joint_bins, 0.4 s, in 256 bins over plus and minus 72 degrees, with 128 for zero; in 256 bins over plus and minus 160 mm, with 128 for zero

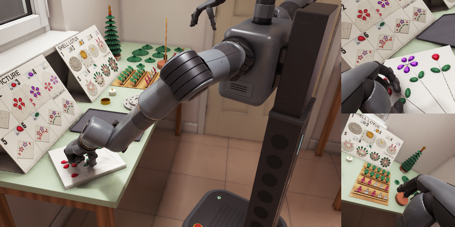R joints 69 131 -55 129 -71 56 -155, 419 -298 1096, 0 1 -100, 100 0 0, 96, tips 17 -13 122, 29 106 123, 6 107 125, -18 107 121. L joints -63 101 13 109 34 -3 72, 416 506 786, 3 -14 -99, -99 -13 -1, 7, tips 17 -29 108, 25 -61 109, 6 -44 72, -13 -40 64. Torso joints 600. Camera -251 1021 1455, 46 -73 -50, -83 -55 3

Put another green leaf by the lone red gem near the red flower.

128 128 128 128 128 128 128 255 128 128 128 128 128 128 128 128 128 128 128 128 129 114 146 139 185 105 66 14 128 128 128 128 128 128 128 128 129 128 128 129 128
